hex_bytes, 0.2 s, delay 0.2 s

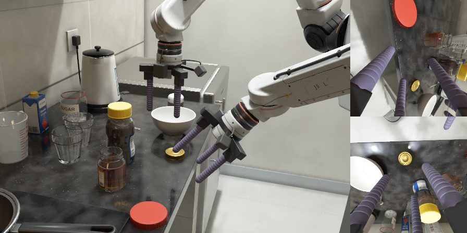R -8 352 939, 0 100 0, 51 0 -86, 84. L 58 424 762, -66 75 5, -75 -66 5, 87. Camera 506, 1 37 93, 100 -4 0

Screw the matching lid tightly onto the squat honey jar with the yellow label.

83B83A9628037FF34A46B800800800800800800400
